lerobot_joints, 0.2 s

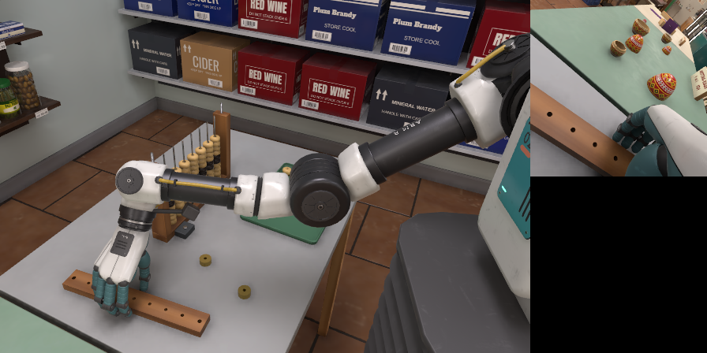R joints 48 -3 48 34 -84 -74, 600 -101 20, -1 0 -100, 25 97 0, 45, tips 15 16 124, 21 77 126, 4 76 126, -13 78 122, -27 81 110. Torso joints 370. Base. Camera 340 381 650, 4 -82 -57, -100 -8 4
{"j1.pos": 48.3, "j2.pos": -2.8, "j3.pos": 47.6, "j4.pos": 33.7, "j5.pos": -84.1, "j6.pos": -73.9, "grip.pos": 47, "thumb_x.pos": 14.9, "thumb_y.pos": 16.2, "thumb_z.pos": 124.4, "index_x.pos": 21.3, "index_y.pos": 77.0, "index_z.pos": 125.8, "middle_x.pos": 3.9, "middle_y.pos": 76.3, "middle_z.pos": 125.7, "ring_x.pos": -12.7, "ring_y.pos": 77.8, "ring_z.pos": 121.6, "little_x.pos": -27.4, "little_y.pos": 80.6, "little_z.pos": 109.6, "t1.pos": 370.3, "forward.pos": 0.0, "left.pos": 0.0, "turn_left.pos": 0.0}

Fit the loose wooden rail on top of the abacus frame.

{"j1.pos": 48.6, "j2.pos": -2.7, "j3.pos": 46.2, "j4.pos": 33.8, "j5.pos": -83.3, "j6.pos": -74.6, "grip.pos": 22, "thumb_x.pos": 14.9, "thumb_y.pos": 24.0, "thumb_z.pos": 123.9, "index_x.pos": 21.3, "index_y.pos": 69.7, "index_z.pos": 125.3, "middle_x.pos": 3.9, "middle_y.pos": 70.0, "middle_z.pos": 125.3, "ring_x.pos": -12.7, "ring_y.pos": 68.4, "ring_z.pos": 121.5, "little_x.pos": -27.4, "little_y.pos": 72.1, "little_z.pos": 109.5, "t1.pos": 370.4, "forward.pos": 0.0, "left.pos": 0.0, "turn_left.pos": 0.0}
